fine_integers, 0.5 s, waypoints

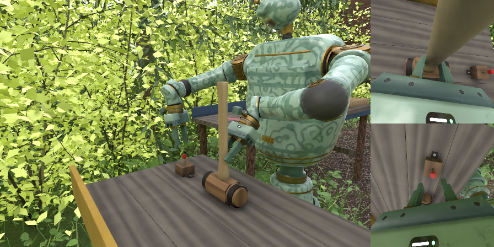R 432 -195 940, -7 16 -98, -89 -45 0, 44. L 411 60 946, 71 -5 -70, -7 -100 0, 33. Base. Camera 895 684 1234, -47 -86 -22, -87 49 -4
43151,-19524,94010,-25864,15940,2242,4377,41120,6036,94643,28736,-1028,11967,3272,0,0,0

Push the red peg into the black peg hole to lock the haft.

42669,-19458,90270,-25864,15946,2260,4377,42424,6082,94678,29327,-165,10761,2274,-2,4,-1
